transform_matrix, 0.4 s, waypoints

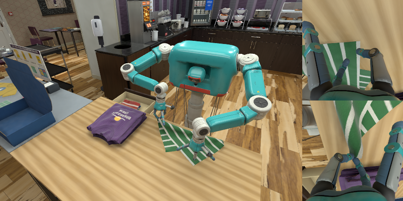R 369 -140 896, 11 2 -99, 69 -72 6, 0, tips 0 -4 121, 96 0 108, 0 9 122, -95 0 110. L 511 156 849, -1 -1 -100, 98 19 -1, 27, tips 0 20 123, 95 0 109, 0 -20 123, -96 0 108. Base. Camera 1112 254 1590, -71 -44 -55, -51 86 -2
right matrix: 0.715 0.690 0.113 0.369 0.692 -0.721 0.022 -0.140 0.097 0.062 -0.993 0.896; gripper: 0.000; thumb: 0.000 -0.004 0.121; index: 0.096 0.000 0.108; middle: 0.000 0.009 0.122; ring: -0.095 0.000 0.110
left matrix: -0.193 0.981 -0.007 0.511 0.981 0.193 -0.007 0.156 -0.005 -0.008 -1.000 0.849; gripper: 0.027; thumb: 0.000 0.020 0.123; index: 0.095 0.000 0.109; middle: 0.000 -0.020 0.123; ring: -0.096 0.000 0.108
base: 0.000 0.000 0.000

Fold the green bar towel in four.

right matrix: 0.722 0.683 0.114 0.369 0.685 -0.728 0.022 -0.140 0.098 0.062 -0.993 0.897; thumb: 0.000 0.001 0.119; index: 0.096 0.000 0.109; middle: 0.000 -0.001 0.117; ring: -0.097 0.000 0.109
left matrix: -0.241 0.971 -0.005 0.513 0.971 0.241 -0.005 0.153 -0.004 -0.006 -1.000 0.822; index: 0.097 0.000 0.108
